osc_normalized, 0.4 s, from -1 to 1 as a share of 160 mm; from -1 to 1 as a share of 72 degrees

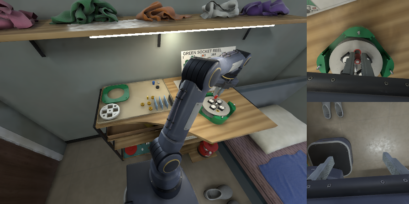R 329 -348 842, 0 0 -100, 0 -100 0, 110. L 470 462 874, 0 0 -100, 95 -32 0, 13. Base. Head 78 47. Camera -12 78 1309, 14 67 -73, 98 -20 0

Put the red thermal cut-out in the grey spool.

[0.000, 0.000, 0.000, 0.000, 0.000, 0.000, -1.00, -0.001, 0.006, -0.115, 0.000, 0.000, 0.000, 1.00, 0.000, 0.000, 0.000, 0.000, 0.000]
